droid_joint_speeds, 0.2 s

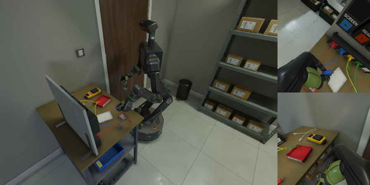R joints 10 5 -72 125 -37 -93 109, 322 95 121, 38 59 -71, 85 -53 0, 19, tips 15 23 124, 15 71 125, 6 43 74, -10 41 66, -21 39 59. L joints -5 35 52 114 47 -98 87, 369 537 193, 67 -47 -57, -9 -82 57, 2, tips 17 -34 125, 16 -57 126, 7 -45 62, -10 -44 56, -22 -42 51. Torso joints 458. Base. Camera 336 1299 909, -13 -79 -60, -99 14 3

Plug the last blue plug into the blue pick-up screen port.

[0.00, 0.00, 0.00, 0.00, 0.00, 0.00, 0.00, 0.81, 0.000, 0.000, 0.000, 0.000, 0.000, 0.000, 0.000, 0.000, 0.000, 0.000, 0.000, 0.000, 0.000, 0.000, 0.000, 0.29, 0.18, -0.05, -0.41, 0.09, -0.22, 0.53, 1.00, 0.000, 0.000, 0.000, 0.000, 0.000, 0.000, 0.000, 0.000, 0.000, 0.000, 0.000, 0.000, 0.000, 0.000, 0.000, 0.000, 0.000, 0.000, 0.00]
